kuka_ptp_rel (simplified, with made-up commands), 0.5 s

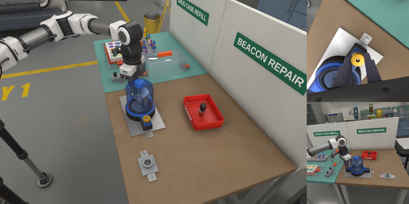R joints -34 94 82 103 85 97 163, 714 -151 839, 1 0 -100, 80 60 1, 25. Torso joints 505. Camera 481 -725 1322, 36 64 -68, 88 -48 1

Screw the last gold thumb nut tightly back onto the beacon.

PTP_REL {A1 -0.14, A2 -0.12, A3 -0.10, A4 0.11, A5 0.03, A6 -0.13, A7 1.40}
GRIP(40.2)
